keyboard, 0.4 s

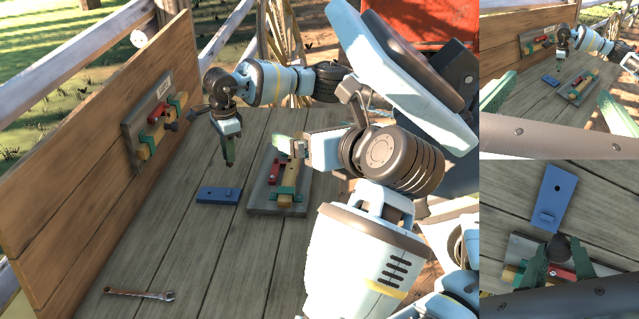R -92 681 1080, 0 100 -1, -38 1 93, 30. L 81 375 634, -38 29 88, 93 12 36, 110. Base. Camera 812, -5 54 84, 100 9 0

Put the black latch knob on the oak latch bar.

R> d44 r6 w9 q43 j1 x30
